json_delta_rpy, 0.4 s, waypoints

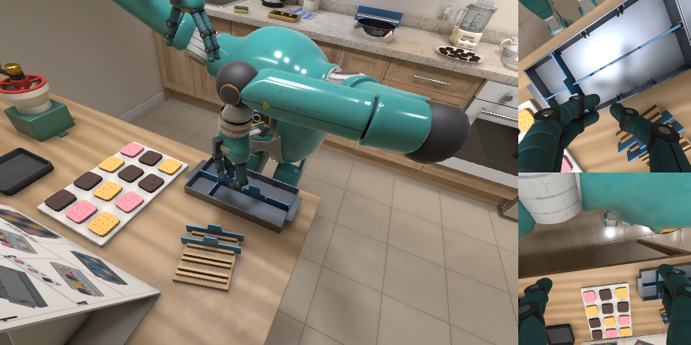R 226 -158 265, 0 0 -100, 0 100 0, 126, tips 0 -75 146, 12 74 147, -12 74 147. L 418 103 90, -4 -9 -100, 44 89 -10, 12, tips 0 15 145, 12 -14 147, -12 -14 147. Base. Camera 758 337 510, -65 -31 -69, -50 86 8

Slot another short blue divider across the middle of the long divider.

{"right": {"position": {"x": 0.2, "y": 0.0, "z": -0.1}}, "left": {"position": {"x": 58.8, "y": 45.8, "z": 5.6}, "rotation": {"roll": -0.2, "pitch": 0.2, "yaw": -25.4}, "grip": 0.09, "thumb": {"thumb_x": 0.0, "thumb_y": 0.1, "thumb_z": 0.0}, "index": {"index_x": 0.0, "index_y": 0.1, "index_z": 0.0}, "middle": {"middle_x": 0.0, "middle_y": -0.1, "middle_z": 0.1}}}
